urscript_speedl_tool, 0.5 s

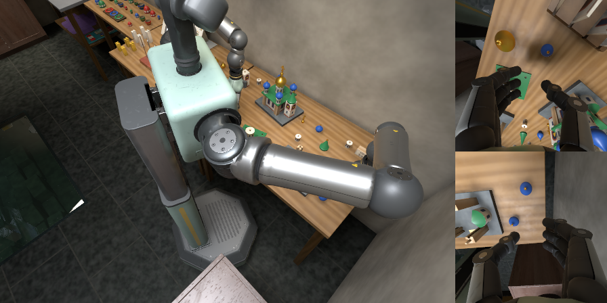R 428 893 437, 0 100 0, 67 0 -74, 39, tips 0 -29 145, 23 27 147, 0 28 147, -23 27 146. L -5 914 924, -2 100 -8, 35 8 93, 34, tips 0 26 145, 23 -25 147, 0 -25 147, -23 -25 147. Base. Camera 1865, -4 82 56, 100 5 0

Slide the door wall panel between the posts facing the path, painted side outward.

speedl(in_tool([0.000, -0.001, 0.000, 0.00, 0.00, 0.00]), a=5) # right
rq_move(175) # right
set_thumb([0.000, 0.000, 0.000]) # right
set_index([0.000, 0.000, 0.000]) # right
set_middle([0.000, 0.000, 0.000]) # right
set_ring([0.000, 0.000, 0.000]) # right
speedl(in_tool([0.207, 0.137, 0.003, 0.01, 0.05, 0.64]), a=5) # left
rq_move(186) # left
set_thumb([0.000, 0.000, 0.000]) # left
set_index([0.000, 0.000, 0.000]) # left
set_middle([0.000, 0.000, 0.000]) # left
set_ring([0.000, 0.000, 0.000]) # left
set_base([0.000, 0.000, 0.000])
